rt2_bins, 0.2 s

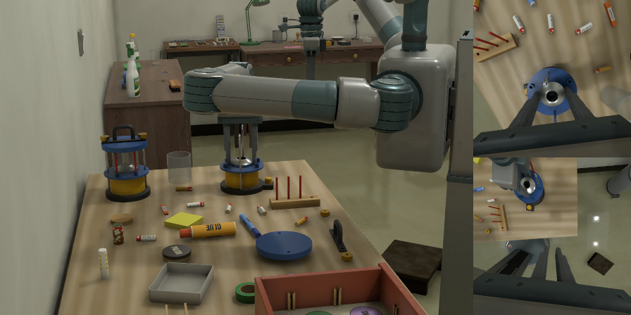R 382 -180 268, 0 0 -100, 31 -95 0, 17. L 537 12 87, 0 0 -100, 95 30 0, 65. Base. Camera -195 1785 688, 37 -88 -30, -92 -38 -3

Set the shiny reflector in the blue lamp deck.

0 128 128 128 128 128 128 220 128 128 128 128 128 128 96 128 128 128
